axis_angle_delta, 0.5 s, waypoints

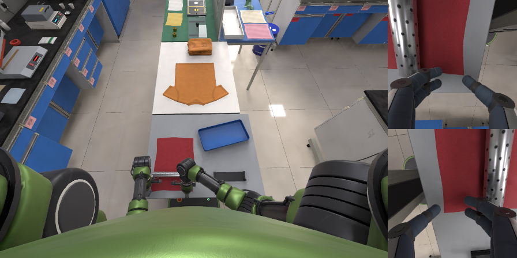R 196 37 842, 1 0 -100, 100 -1 1, 40, tips 0 -29 146, 12 28 147, -12 28 147. L 200 260 841, -6 1 -100, -100 1 6, 34, tips 0 26 146, 12 -25 146, -12 -25 146. Base. Head 0 63. Camera 93 -1 1816, 45 0 -89, 0 -100 0

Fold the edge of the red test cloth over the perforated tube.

right position: -0.2 -0.4 -0.5; rotation: -0.23 0.97 0.06 0.5; gripper: 4.0; thumb: 0.0 0.0 0.0; index: 0.0 -0.1 0.0; middle: 0.0 -0.1 0.0
left position: -0.4 -2.8 -0.4; rotation: -0.13 -0.99 -0.01 3.7; gripper: 3.4; thumb: 0.0 0.0 0.0; index: 0.0 0.0 0.1; middle: 0.0 0.0 0.1
base: -0.1 0.0 0.0
head: -0.2 -0.1
